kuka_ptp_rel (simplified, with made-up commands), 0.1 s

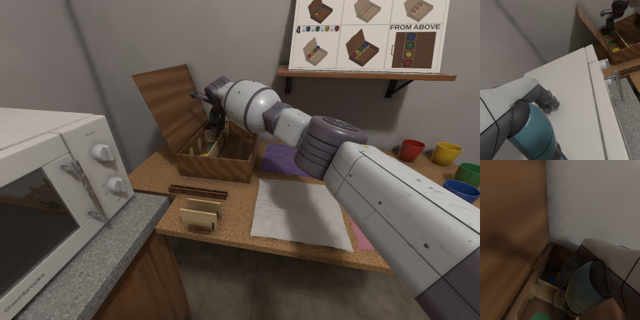R joints 119 12 -75 42 53 -66 60, 1096 -73 968, 9 20 -98, 92 -39 0, 0, tips 22 48 153, 30 68 154, 5 69 154. L joints 45 89 31 128 94 -96 38, 495 428 1213, 0 0 -100, -100 0 0, 119, tips 21 14 152, 30 -130 154, 6 -130 154. Torso joints 356. Base. Head -12 31. Camera 247 -18 1328, 84 -17 -52, -20 -98 0

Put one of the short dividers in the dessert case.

R: PTP_REL {A1 -0.11, A2 -0.01, A3 0.01, A4 -0.02, A5 -0.07, A6 0.09, A7 0.03}
R: GRIP(0.5)
